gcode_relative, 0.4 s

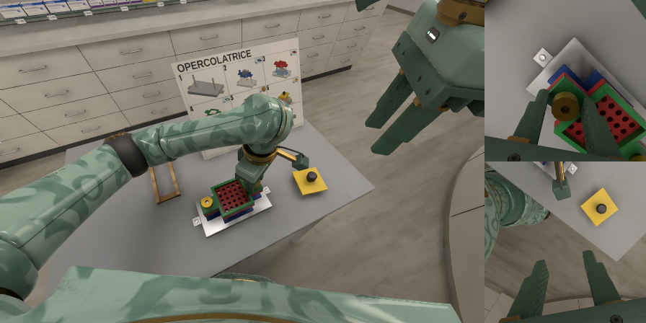R 322 -162 333, 0 1 -100, 99 -16 0, 39. L 368 -8 91, 0 2 -100, -87 49 1, 37. Base. Camera 141 6 498, 58 5 -81, 8 -100 0

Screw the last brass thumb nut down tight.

T2 G91 G1 X-1.0 Y0.6 Z-0.6 A-0.1 B-0.7 C30.3 S36.6
